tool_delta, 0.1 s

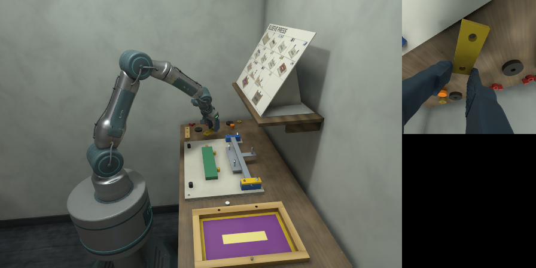R 27 623 1231, 15 89 42, -76 -16 63, 28. Base. Camera 1491, -3 48 88, 100 6 0

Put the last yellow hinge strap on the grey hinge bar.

R479455483512495526494 B500500500
